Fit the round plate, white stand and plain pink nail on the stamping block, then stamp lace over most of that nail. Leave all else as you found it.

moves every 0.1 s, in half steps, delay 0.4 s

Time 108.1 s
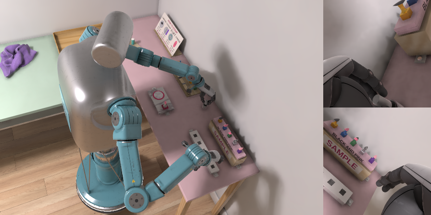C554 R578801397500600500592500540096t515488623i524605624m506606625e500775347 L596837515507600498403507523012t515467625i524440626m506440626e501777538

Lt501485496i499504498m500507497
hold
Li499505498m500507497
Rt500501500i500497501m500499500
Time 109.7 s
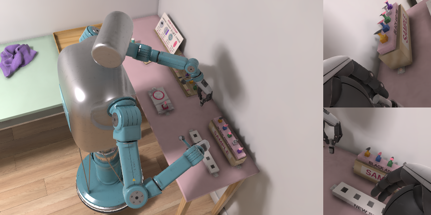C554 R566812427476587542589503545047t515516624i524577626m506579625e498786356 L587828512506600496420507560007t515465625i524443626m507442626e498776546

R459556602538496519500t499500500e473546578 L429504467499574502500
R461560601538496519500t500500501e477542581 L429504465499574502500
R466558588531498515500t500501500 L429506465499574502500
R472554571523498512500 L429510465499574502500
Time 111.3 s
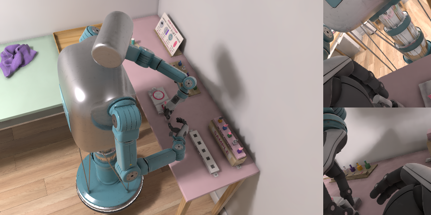C554 R547838477452538579585500552040t515519624i524574626m506575625e488809392 L540836489495600495569507572007t515465625i524444626m507443626e501776538

R495508509 L500504500t501485495m499508497
R490518518 L500506500t501484495i499506498e504494499
R484528528 Le504494501
R479532537e502504511 L502500501m500508496
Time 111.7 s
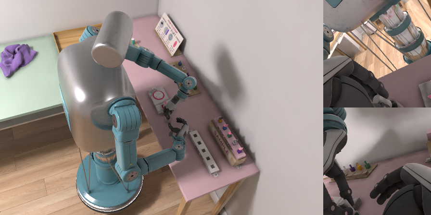C554 R547839477452538579585500552040t515519624i524574626m506575625e488809392 L540836489495600495569507572007t515465625i524444626m506443626e501776538

R478528539e506502508 Lt501485495i498507497
R480520533t500502500i500496500m500497500e504502506
R485510525t500505500i500494500m500495500e506500502
R492508512i500494500m500495500e506500496
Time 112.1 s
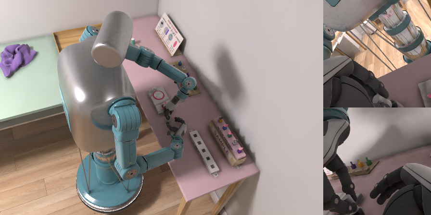C554 R544844483451537579585500552040t515519624i524574626m506575625e488810395 L540837489495600495569507572007t515465625i524444626m506443626e501776538

R496504505t500504500i500494500m500495500e503500497
Rt500504500i500494500m500495500
Rt500504500i500494500m500495500
Rt500504500i500494500m500495500
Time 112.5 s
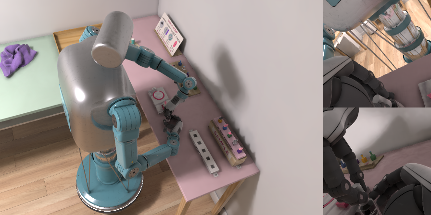C554 R541847488451538579585500552031t515523624i524569626m506570625e489810396 L540837489495600495569507572007t515465625i524444625m506443626e501776538

Rt500501500i500499499m500495500
Rt500499500m500495500
Rt500507498i499494498m500497498
Rt501516496i499490498m500495497
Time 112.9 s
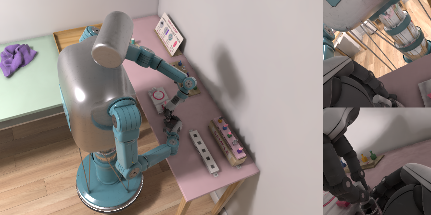C554 R540847488452538579585500552023t515526624i524564626m506565625e489810395 L540837489495600495569507572007t515465625i524444625m506443626e501776538

Rt502522494i498488497m500492496
Rt502520494
Ri498488496 L500502500502496501500
R500502500 L500500500502478501500
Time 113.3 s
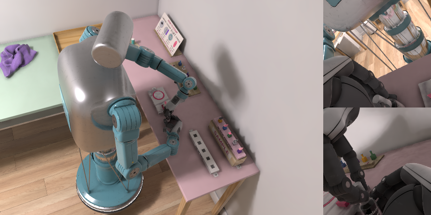C554 R540847488452538579585500552021t515526624i524563625m506563625e489810395 L540837489495600495569507572007t515465625i524444625m506443626e501776538

R500504500 L499500502500456500500
L499502502500428500500t502483494m499509496
L497502501501408498500t503484495
L497502501501398498500t505483494i498507498m499512495e420534580
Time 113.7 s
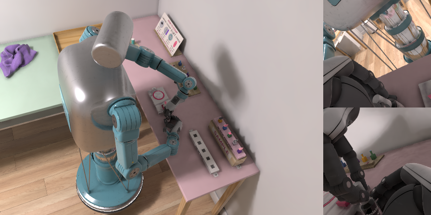C554 R540847488451538579585500552019t515528624i524562626m507563625e489810395 L540837489495600495564507577007t515465625i524444625m506443626e500777540

L498500499498396499500t507481493i498508497m500513494
L498500499498396499500t509480493
L498500499501396498500t512480493m500514493
L499500497501396498500t514480493i498504499m499516493e428554488
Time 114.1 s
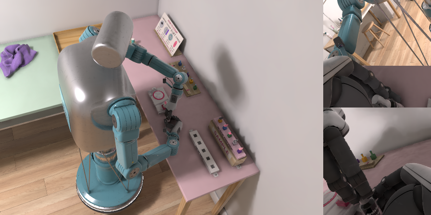C554 R540847488451538579585500552019t515528624i524562626m507563625e489810396 L540837489500600495507505600005t510463624i524445625m506441626e487784555

Rm499490495 L501500498498394499500
L503500499499394497500
L501500496501394498500t511480492i498508496m498513493
L501500496500394500500
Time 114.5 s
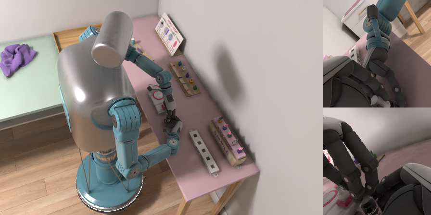C554 R540847488451537579585500553019t515529624i524563626m507564626e490810396 L539837489504600496444506583004t507463624i524448624m508440626e475789561

L501500496500394500500
L501500496502396501500e497522372
L502500494502400501500t502481493i497512496m498511495e521504389
L502500494502416501500e540490427
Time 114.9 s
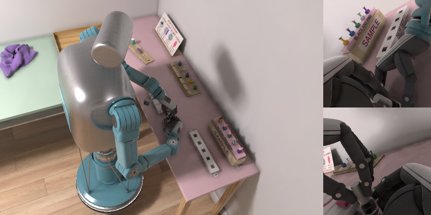C554 R540847488451538579585500552019t515528624i524562626m506563625e489810396 L539837489507600499401507510006t517464624i525442626m507443626e460806542

L501500496502438501500t500485495i497510497m499507497e547486461
L503500499502466501500t501495499i499503499m501502499e537488485
Lt501500500i500499500m501498500e523492506
L500500500501520503500t501501500i500498500m501497500e519492543
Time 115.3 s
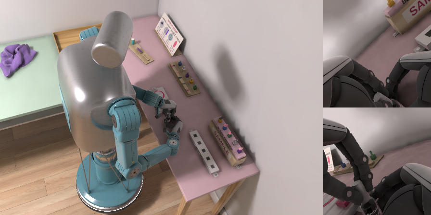C554 R541847488452537579585500552019t515528624i524562626m506563625e489810396 L540837489506600504418507443005t519464624i525442626m505445625e462808520

R497504501 L501500503501548503500t501501500i500498500m501497500e515490579
L501502503501574503500t501502500i500497500m501497500e506484606
L499502502501594503500t500505499i500495499m501493499
L497502501501604504500t498506499i500494500m500492500
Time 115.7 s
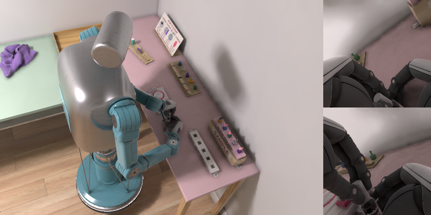C554 R541847488452537579585500552019t515528624i524562626m506563625e489810396 L540836489506600505424508435009t519466625i525440626m506443626e468806522

L499502502499606504500t496506499i499496500
L499502502499606502500t496502500m499497500
L499502502499606502500
L499502502499602502500
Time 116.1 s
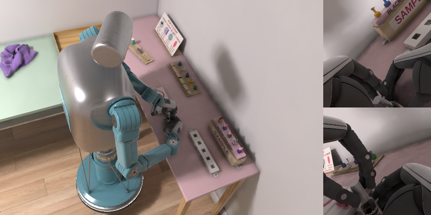C554 R540847488452538579585500552019t515528624i524562626m506563625e489810396 L540836489507600501401507493019t519471624i525436625m507437625e468801545

L502502505499598502500
L504500506499594502500
L506498506499588502500e561444500
L505500504499588502500
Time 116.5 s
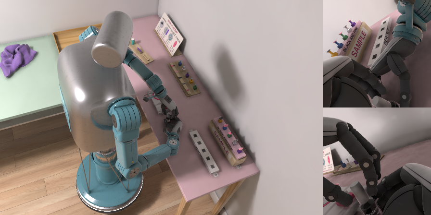C554 R540847488452538579585500552019t515528624i524562626m506563625e489810396 L539837489506600497418506557024t516473624i524434626m506434625e471792560

L504500501499594502500
L504498499499600502500
Rm500492497 L503496499499602502500
L501498498498596499500t500495500i500506499m500504500
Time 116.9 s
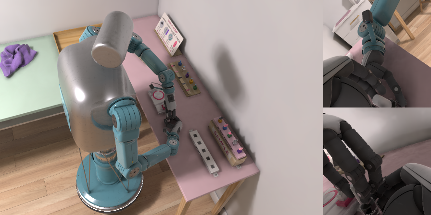C554 R540847488452538579585500552019t515528624i524562626m506563625e489810396 L540837489501600495479506598024t515473624i524434626m506434625e486776564

L501498498500576500500t500494500
L502500501502552501500i500506500m500504500
L501500503502526501500t500496500i500504500m500504500
Lt500496500i500504500m500504500
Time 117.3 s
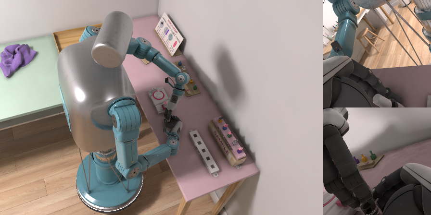C554 R540847488452538579585500552019t515528624i524562626m507563625e489810396 L540837489496600494550507587022t515472624i524435626m506434625e499773548

Lt500501500i500506500m500504500
Li500501500m500504500
Lm500504500
Lm500502500
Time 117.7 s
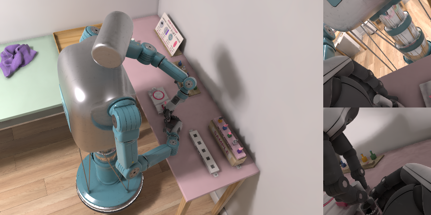C554 R540847488452538579585500552019t515528624i524562626m507563625e489810396 L540836489495600495569507572011t516467625i524441626m506440625e504771539

Lt500492498i499506498m500502498
L500500500500498500500t501487497i498509498m500504498
L500502500500482500500t500490497i499507498m500503498
L500500500500460500500t501490497i498507498m500504498e479508548
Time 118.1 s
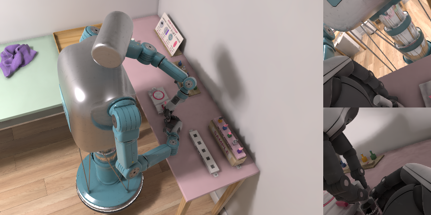C554 R540847488452538579585500552019t516528624i524562626m507563625e489810396 L540836489495600495569507572011t515468625i524442626m506443626e504771539

L499502502500434500500t501489496i498508497m500505497
L499502502500412500500t502487496m500506497
L499502502500400500500t502486495i498509497m499507497
L499502502501400498500t503484495i498510497m499508497e437508578
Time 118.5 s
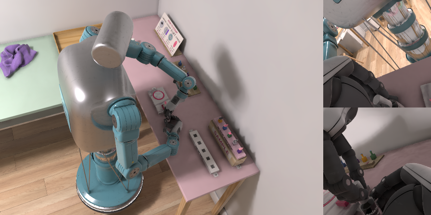C554 R540847488452537579585500552019t516528624i524562626m507563625e489810396 L540836489495600495562507579008t515466624i524444626m506443625e503772541

L500502500499404497500e442510558
L498502499498410499500m500507497e440530534
L498502499498412499500
L500502500498410499500
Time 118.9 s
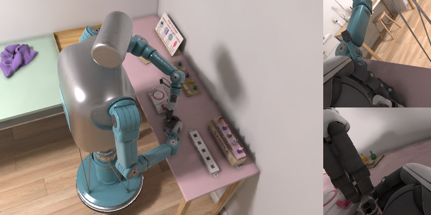C554 R541847488452538579585500552019t516528624i524562626m507563625e489810396 L540836489500600495493505600007t515465624i524444626m506443625e489775562

L500502500501406498500
L501502498501400498500
L501502498501396498500
L502500501500394500500
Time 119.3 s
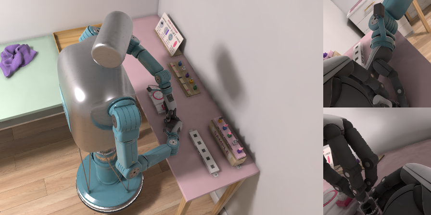C554 R540847488451538579585500552019t515528624i524562626m507563625e489810396 L540836489503600494433506574007t515465624i524445626m506443625e477783566

L502500501500394500500e493552392
L501502498502394501500
L501502498503400499500e516520385
L501500498502418501500
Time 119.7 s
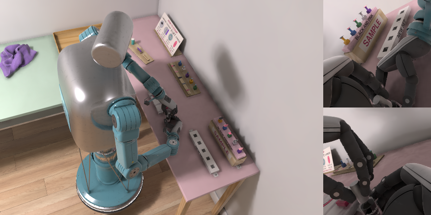C554 R540847488452538579585500552019t515528624i524562626m507563625e489810396 L540836489506600498401507508007t515466624i524445626m506443625e468799550

Rt503519494 L500500500504442501500t503488496i498506497m500505498e523496438
L500502500502468501500t501497499i499502499m500501499e522492474
L500502500502492501500t500501500i500499500m500499500
L498500499502522501500t500501500i500499500m500498500e505496529
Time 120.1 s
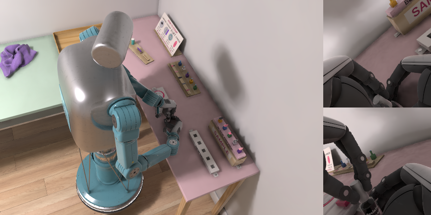C554 R541847488452538579585500552019t516528624i524562626m507563625e489810396 L540836489506600502419507442007t515466624i524445626m506443625e469805528

L500500500502550501500t500501500i500498500m500498500
L501502503502576501500t500502500i500498500m500497500
L499502502500596500500t500506500i500492500m500493500e490476609
L499500502499604502500t500507500i500491500
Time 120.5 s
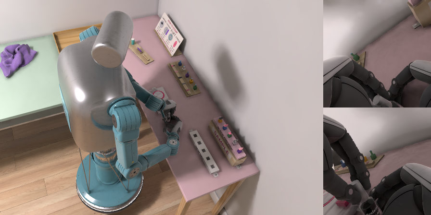C554 R540847488452538579585500552019t516528624i524562626m507563625e489810396 L540836489506600504424507436010t515468624i524443626m507442625e472803527

L499500502499604502500t500504500i500493500
L500500500497604501500t501500500e517434599
L500500500497604501500
L499500502497596501500t500498500
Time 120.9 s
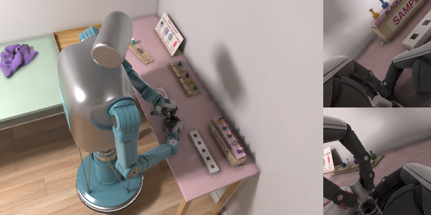C554 R540847488452538579585500552019t516528624i524562626m507563625e489810396 L540836489507600502401507486019t515471624i524439626m507437625e471801542

L501498503497590501500t500499500
L504498501498584499500
L506498502500578500500
L504498501499578502500
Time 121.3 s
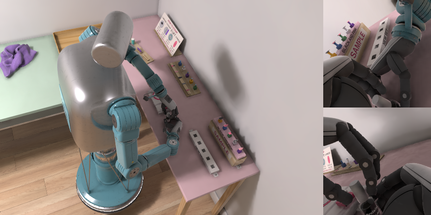C554 R540847488452538579585500552019t516528624i524562626m507563625e489810396 L539837489505600496424506565024t515473624i524434626m507434625e477784566

L504498501499582502500
L503498499497588501500
L501498496498594499500
L501498496498600499500t500499500i500503499
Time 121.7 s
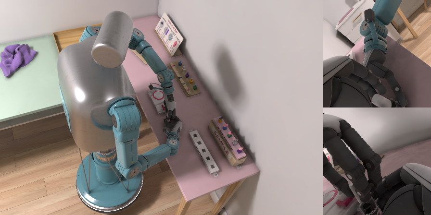C554 R540847488452538579585500552019t516528624i524562626m507563625e489810396 L540837490502600495474506596023t515472624i524434626m507434625e489771567

L501498498500588500500t500495500i500507499m500504500
L501500498500568500500
L500500500502540501500t500495500m500504500
L502500501502516501500t500496500i499504500m500504500
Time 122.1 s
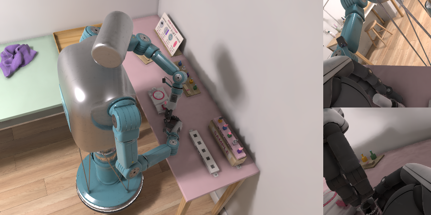C554 R540847488452538579585500552019t516528624i524562626m507563625e489810396 L540836489497600493541507591023t515472624i524434626m507434625e499771552

Lt500496500m500504500
Lt500498500i499500500m500504500
Lt500501500i500499500m500505500
Lt500497499i500502500m500501500
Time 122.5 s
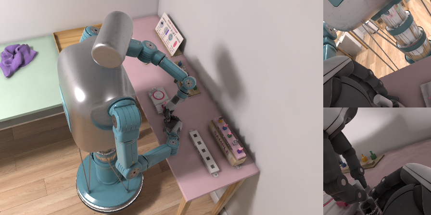C554 R540847488452538579585500552019t516528624i524562626m507563625e489810396 L540836489495600494569508572012t515467624i524441625m507439625e504769540

Lt501490497i499505499m500502498
Lt501486495i499507498m499504497
Lt501487496
L500502500
Rt502520494i498489497m499491497 L500502500m500505498
hold
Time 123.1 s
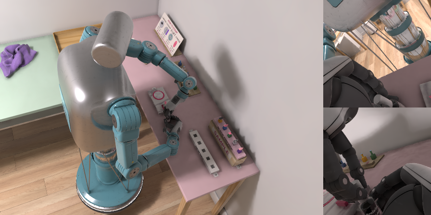C554 R540847488452538579585500552019t516528624i524562626m507563625e489810396 L540836489495600495568507572009t515465624i524441626m507442625e504769540

Li498507497
Lt501488496
L500502500501494498500t501487496i499508497m500505498
L500502500501474498500e488500534
L499502502500450500500t501486495
L499502504500424500500t502484494i498509497m499507497
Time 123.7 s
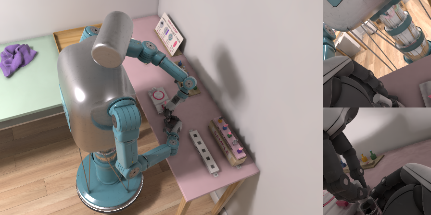C554 R540847488452538579585500552019t516528624i524562626m507563625e489810396 L540836489495600495568507573007t515464624i524441625m506442624e504769540

L497502503498408499500t503485495
L497502503498404499500e441504587
L497502501498406499500
L497502501498414499500e455502552
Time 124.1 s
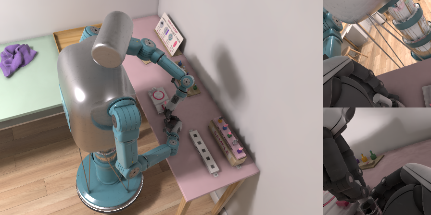C554 R540847488452538579585500552019t516528624i524562626m507563625e489810396 L540836489497600495547506588007t514463624i525442625m507442625e499770552

L496502499498420499500e444536527
L496502499498422499500e436562508
L496502499498416499500
L499502497500410500500
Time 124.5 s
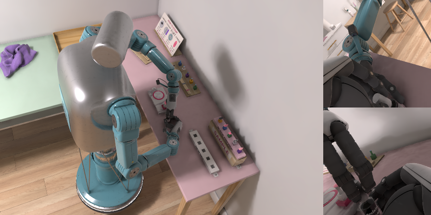C554 R540847488452538579585500552019t516528624i524562626m507563625e489810396 L540836490502600494480506598006t514463624i525442625m506442624e488771567

L499502497500402500500
L499502497501396498500
L501502498501394498500
L501502498501394498500t505485495i497509497e491558396
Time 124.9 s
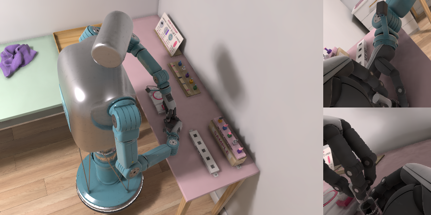C554 R540847488451538579585500552019t516528624i524562626m507563625e489810396 L539836490505600495429507570006t514463624i525442625m506442624e475785566

L501502498501394498500e508540391
L501502496501396498500
L501502498500414500500
L499500497502436501500e521500431
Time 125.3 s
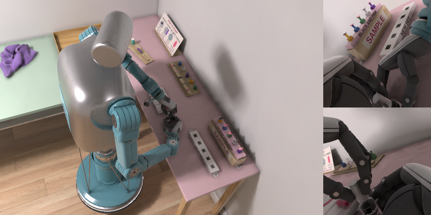C554 R540847488451538579585500552019t516528624i524562626m507563625e489810396 L539836489507600499401507512006t514463624i525442625m506443624e469798553

L500496500502464501500e527490471
L502492501
hold
hold
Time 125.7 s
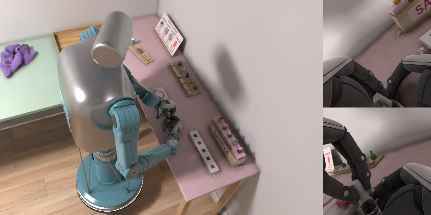C554 R540847488452538579585500552019t516528624i524562626m507563625e489810396 L539836489506600503421507440006t515463624i524441625m505443624e472804527

Lt502485495i498511496m500505498
hold
hold
hold
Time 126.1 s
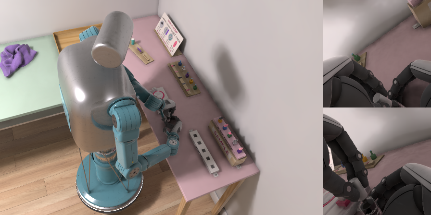C554 R540847488452538579585500552019t516528624i524562626m507563625e489810396 L539835489506600505427507432006t516463624i524441626m505443624e474803526

L500498500
hold
hold
L501500498
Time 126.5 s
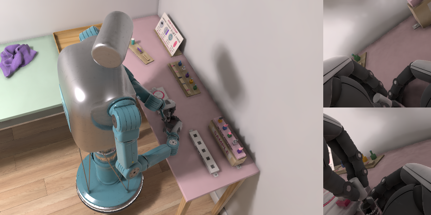C554 R540847488452538579585500552019t516528624i524562626m507563625e489810396 L539835489506600505427507432006t516463624i524441626m505443625e474803526

Le506496502
L500500500
L499496502
L498488499
L500474500e513494505
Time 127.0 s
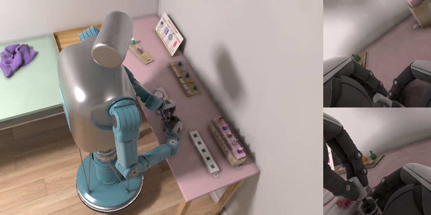C554 R540847488452538579585500552019t516528624i524562626m507563625e489810396 L539835489506600505427507432006t516463624i524441626m505443625e474803526

L502458501e525486508
L498446506500506500500e523486514
L493440514500518500500e505494523
L490446530500534500500e489500545
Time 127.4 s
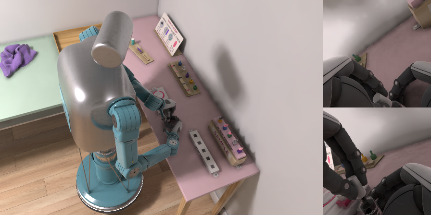C554 R540847488452538579585500552019t516528624i524562626m507563625e489810396 L539833489506600505427507432006t516463624i524441626m505443625e476802527

L484462545502552501500t501486495i498512496e475496585
L479480561502564501500e454492611
L476496570499568502500e434482625
L475508574499570502500
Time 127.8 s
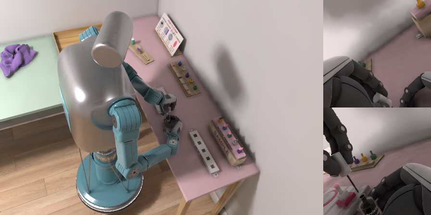C554 R540847488452537579585500552019t516528624i524562626m507563625e489810396 L538823490506600504423508437006t516463624i524441626m505443625e478800530

L472518575500570500500
L472526575500570500500
L472536575499570502500
L478542571499562502500
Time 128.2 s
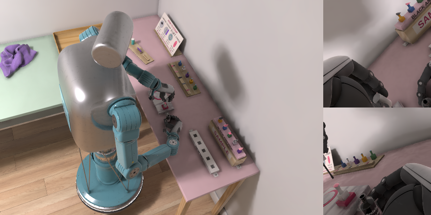C554 R540847488452538579585500552019t516528624i524562626m507563625e489810396 L534817502507600502403507476006t515463624i524442626m505443625e469798552

L481546561498548499500
L487542544498532499500
L493530525500516500500
L499518510500506500500
